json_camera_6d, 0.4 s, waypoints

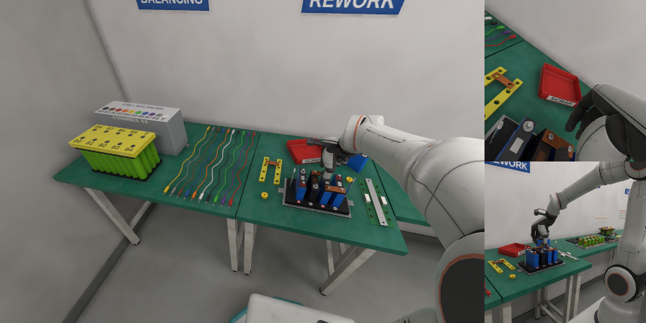R 308 39 726, 0 75 66, 27 -63 73, 17, tips 24 39 155, 24 94 157, 9 62 105, -14 57 94, -31 55 84. Base. Camera 626, 0 -74 -67
{"arm": {"position": [0.308, 0.039, 0.726], "rotation": [-0.962, -0.179, 0.207, 0.273, -0.631, 0.726], "gripper": 0.017, "thumb": [0.024, 0.039, 0.155], "index": [0.024, 0.094, 0.157], "middle": [0.009, 0.062, 0.105], "ring": [-0.014, 0.057, 0.094], "little": [-0.031, 0.055, 0.084]}, "base": [0.000, 0.000, 0.000]}

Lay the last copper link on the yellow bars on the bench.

{"arm": {"position": [0.308, 0.055, 0.740], "rotation": [-0.963, -0.178, 0.201, 0.268, -0.627, 0.732], "gripper": 0.017, "thumb": [0.024, 0.039, 0.155], "index": [0.024, 0.094, 0.156], "middle": [0.009, 0.062, 0.106], "ring": [-0.014, 0.057, 0.094], "little": [-0.031, 0.056, 0.083]}, "base": [0.000, 0.000, 0.000]}
